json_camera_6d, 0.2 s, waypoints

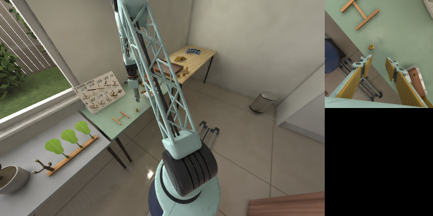R -244 -97 1081, 1 68 73, -13 -72 68, 50. Base. Camera 1602, 0 -69 -73
{"arm": {"position": [-0.244, -0.097, 1.081], "rotation": [-0.992, 0.098, -0.083, -0.128, -0.724, 0.677], "gripper": 0.050}, "base": [0.000, 0.000, 0.000]}

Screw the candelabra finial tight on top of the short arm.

{"arm": {"position": [-0.260, -0.055, 1.080], "rotation": [-0.962, 0.196, -0.190, -0.273, -0.698, 0.662], "gripper": 0.050}, "base": [0.000, 0.000, 0.000]}
